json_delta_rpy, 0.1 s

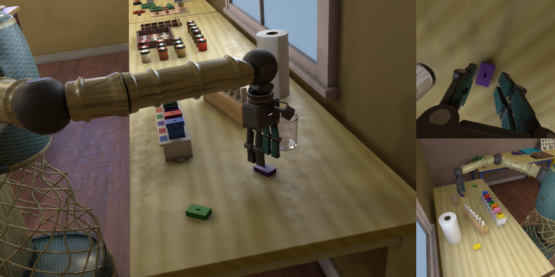R 903 -410 56, -1 0 -100, -76 -65 1, 44. Camera 802 -1383 604, -3 89 -45, 99 -2 -11

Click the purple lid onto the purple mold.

{"arm": {"position": {"x": 0.2, "y": -0.3, "z": -4.8}, "rotation": {"roll": 0.0, "pitch": -0.2, "yaw": 0.0}}}
